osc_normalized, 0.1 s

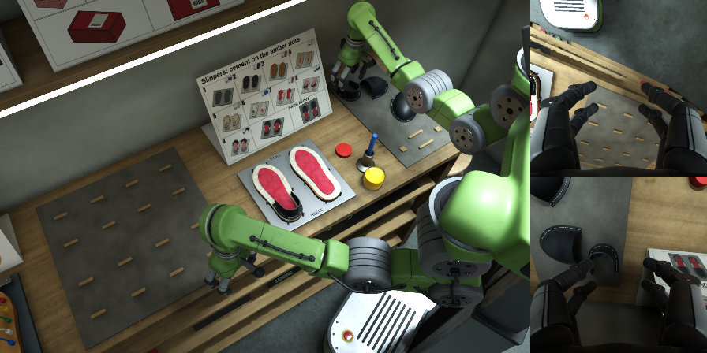R 573 -397 109, -1 1 -100, 24 97 1, 70, tips 19 -43 146, 18 43 147, -18 43 147, -18 -43 147. L 436 391 184, 0 0 -100, 0 100 0, 62, tips 19 39 147, 18 -39 147, -18 -39 146, -18 39 147. Base. Camera 144 650 1192, 33 -44 -84, -81 -59 0

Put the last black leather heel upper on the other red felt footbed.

[0.072, -0.097, -0.036, 0.001, 0.000, -0.036, -0.11, 0.000, 0.000, 0.000, 0.000, 0.000, 0.000, 0.000, 0.000, 0.000, 0.000, 0.000, 0.000, 0.000, 0.000, 0.000, 0.000, 0.000, 0.000, 0.01, 0.000, 0.000, 0.000, 0.000, 0.000, 0.000, 0.000, 0.000, 0.000, 0.000, 0.000, 0.000, 0.000, 0.000, 0.000]
